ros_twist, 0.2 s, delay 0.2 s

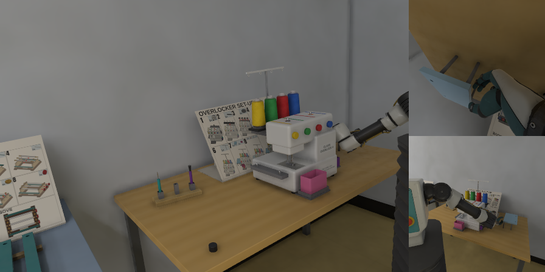R 253 -794 811, 27 -96 10, 3 -10 -99, 34, tips 15 22 125, 24 72 126, 6 72 125, -10 41 66, -21 39 60. Base. Camera 509 822 1277, 22 -94 -25, -97 -20 -10

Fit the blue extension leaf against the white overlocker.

twist: {linear: {x: 0.040, y: -0.122, z: 0.004}, angular: {x: -0.06, y: -0.02, z: 0.00}}
gripper: {position: 0.034}
thumb: {thumb_x: 0.000, thumb_y: 0.000, thumb_z: 0.000}
index: {index_x: 0.000, index_y: 0.000, index_z: 0.000}
middle: {middle_x: 0.000, middle_y: 0.000, middle_z: 0.000}
ring: {ring_x: 0.000, ring_y: 0.000, ring_z: 0.000}
little: {little_x: 0.000, little_y: 0.000, little_z: 0.000}
cmd_vel: {linear: {x: 0.000, y: 0.000}, angular: {z: 0.00}}
